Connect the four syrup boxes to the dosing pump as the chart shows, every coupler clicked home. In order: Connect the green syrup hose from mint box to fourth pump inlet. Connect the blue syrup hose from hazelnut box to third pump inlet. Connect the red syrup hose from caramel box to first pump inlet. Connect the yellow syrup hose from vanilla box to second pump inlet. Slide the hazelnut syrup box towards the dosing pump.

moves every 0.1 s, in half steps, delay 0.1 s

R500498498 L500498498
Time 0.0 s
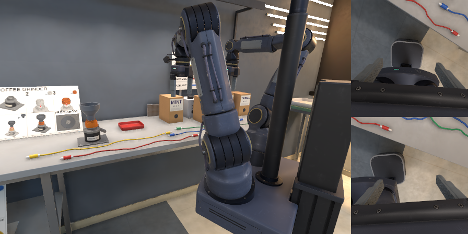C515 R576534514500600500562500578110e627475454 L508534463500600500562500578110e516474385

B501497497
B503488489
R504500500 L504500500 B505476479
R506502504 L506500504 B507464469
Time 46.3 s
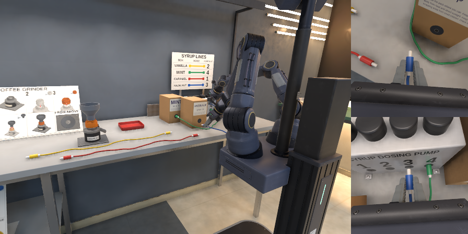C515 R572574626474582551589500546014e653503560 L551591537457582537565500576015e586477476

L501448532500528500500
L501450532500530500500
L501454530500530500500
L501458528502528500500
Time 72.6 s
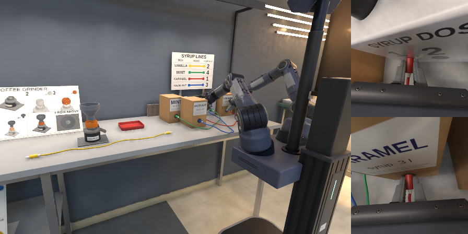C515 R615592641458580542588526540014e680501567 L540592621432568527573557538015e589522534

L481506515
L481506515502502500500
hold
hold
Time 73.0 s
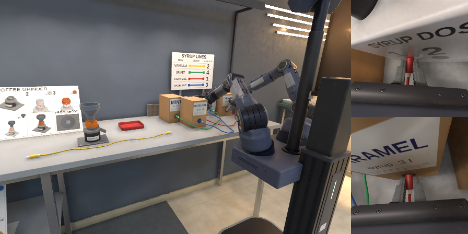C515 R615592641457580542588526540014e680501567 L540592621432568527573557538014e589522534

R494502508 L488504509
R498500502 L496500502
R500498498 L498500498
R500498496 L500498496
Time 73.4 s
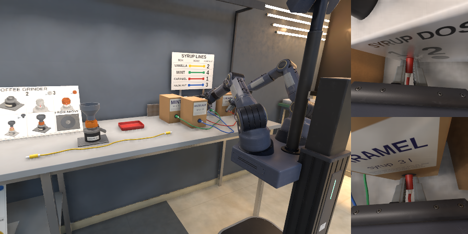C515 R615592641457580543588526540014e680500567 L540592621432568528573557538014e589521534

R498498498 L498498498
R498498500 L496498500
hold
R498498500
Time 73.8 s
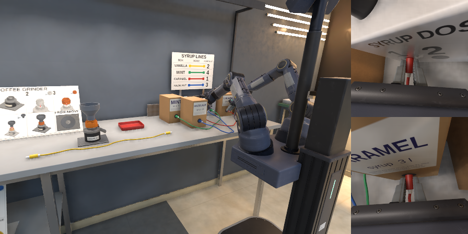C515 R615592641457580543588526540014e680500566 L540592621432568528573557538014e590520533

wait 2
R498498500500500500518 L498498500502500500518
hold
R498498500502500500500
hold
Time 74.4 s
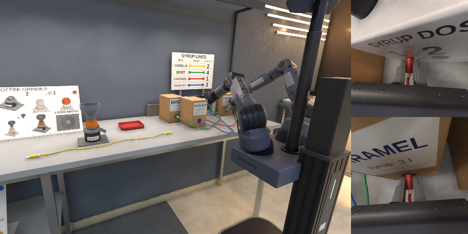C515 R615592641457580542588526540014e681500566 L540592621432568528573557538014e590520533

hold
hold
L504494494
L510488492
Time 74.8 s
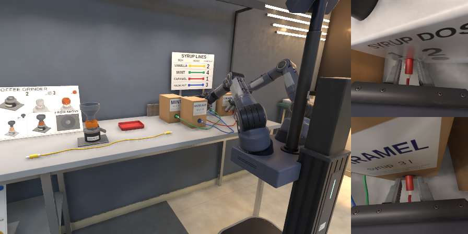C515 R614592642457580543588526540032e680500566 L540592622432568529573557538032e590520533

R500498496 L520478489498500500500
L531466485
L541460474498498500500
L544460460
